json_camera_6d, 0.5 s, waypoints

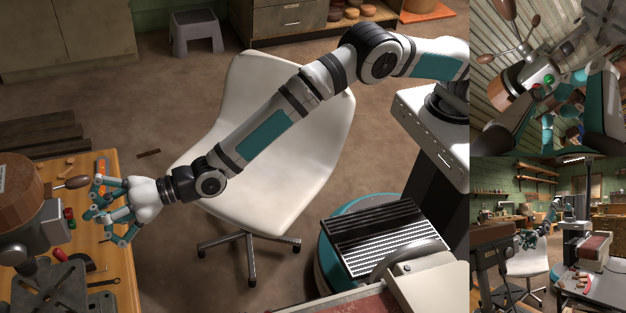R -293 122 883, -94 32 -7, 28 67 -68, 21, tips 0 -1 147, 26 -9 108, 16 22 108, -16 22 108, -26 -8 108. Camera 1616, 0 -71 -70
{"arm": {"position": [-0.293, 0.122, 0.883], "rotation": [0.169, 0.667, 0.726, 0.281, 0.673, -0.684], "gripper": 0.021, "thumb": [0.000, -0.001, 0.147], "index": [0.026, -0.009, 0.108], "middle": [0.016, 0.022, 0.108], "ring": [-0.016, 0.022, 0.108], "little": [-0.026, -0.008, 0.108]}}

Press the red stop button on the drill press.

{"arm": {"position": [-0.286, 0.104, 0.869], "rotation": [0.174, 0.669, 0.723, 0.281, 0.670, -0.687], "gripper": 0.021, "thumb": [0.000, -0.001, 0.147], "index": [0.026, -0.009, 0.108], "middle": [0.016, 0.022, 0.108], "ring": [-0.016, 0.021, 0.109], "little": [-0.026, -0.008, 0.108]}}
